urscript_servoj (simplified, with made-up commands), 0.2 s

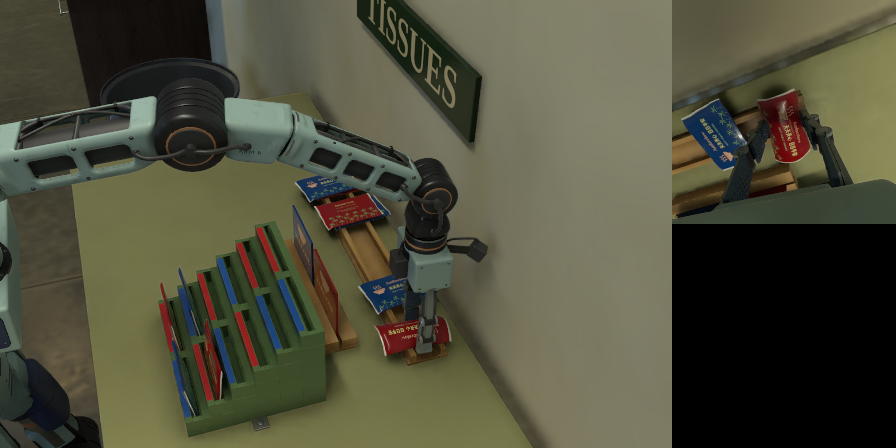R joints 14 74 8 46 -9 61 -2, 693 -131 38, -1 0 -100, -9 -100 0, 56. Torso joints 433. Base. Camera 274 -968 971, 25 75 -61, 95 -32 -1
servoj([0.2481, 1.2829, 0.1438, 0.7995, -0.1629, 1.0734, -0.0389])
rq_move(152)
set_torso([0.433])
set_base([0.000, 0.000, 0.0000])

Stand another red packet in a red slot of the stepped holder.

servoj([0.2481, 1.2822, 0.1438, 0.7996, -0.1629, 1.0742, -0.0388])
rq_move(154)
set_base([0.000, 0.000, -0.0001])
